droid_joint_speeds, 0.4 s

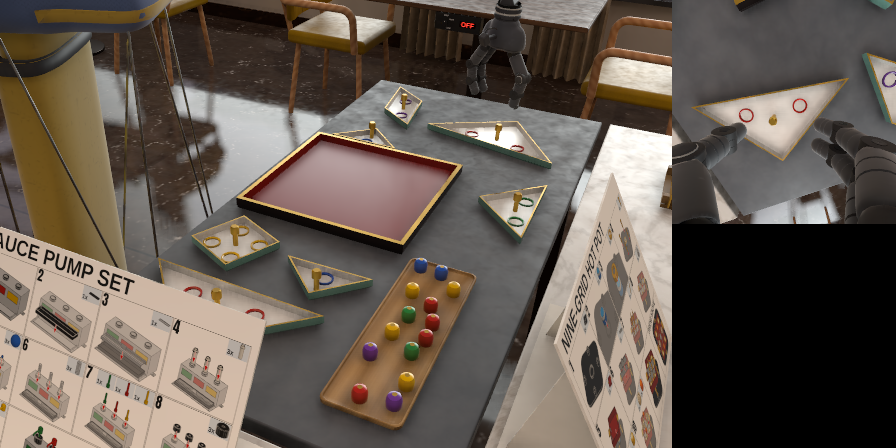R joints 95 -2 -127 61 -59 21 28, 908 98 127, -1 1 -100, -65 76 1, 87, tips 0 -61 177, 15 48 178, -15 49 178. Torso joints 829. Base. Camera 589 -1496 737, -3 85 -53, 100 5 2

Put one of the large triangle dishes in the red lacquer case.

[-0.17, -0.06, 0.00, -0.29, -0.01, 0.00, -0.32, 0.65, 0.000, 0.034, 0.000, 0.000, -0.036, 0.000, 0.000, -0.037, 0.000, -0.002, 0.000, 0.000, 0.000]
